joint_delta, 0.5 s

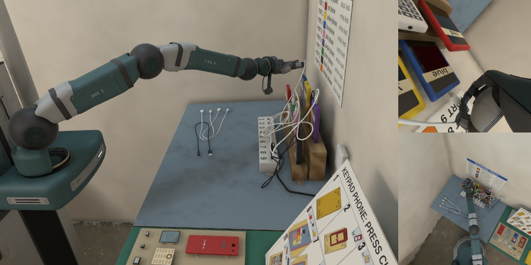R joints -37 67 46 -17 -106, 803 508 253, 100 2 8, 0 96 -28, 0, tips 17 38 107, 19 51 109, 7 46 62. Torso joints 624. Base. Camera 611 -655 606, -17 87 -46, 99 13 -11

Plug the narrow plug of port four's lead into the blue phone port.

R499509492496496500t502510494i502490493m500500500 B500500500
